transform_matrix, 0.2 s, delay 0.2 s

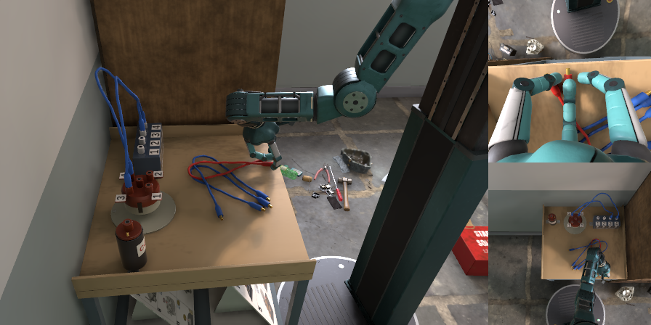R 304 -186 19, -27 5 -96, 65 75 -14, 24, tips 0 -23 153, 21 12 152, 12 -7 130. Base. Camera 659 632 705, -26 -74 -62, -96 29 5
matrix: -0.715 0.646 -0.269 0.304 0.658 0.751 0.055 -0.186 0.237 -0.137 -0.962 0.019; gripper: 0.024; thumb: 0.000 -0.023 0.153; index: 0.021 0.012 0.152; middle: 0.012 -0.007 0.130
base: 0.000 0.000 0.000

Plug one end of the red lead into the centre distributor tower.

matrix: -0.715 0.646 -0.268 0.317 0.658 0.751 0.055 -0.191 0.236 -0.137 -0.962 0.016; thumb: 0.000 -0.023 0.152; middle: 0.011 -0.007 0.130
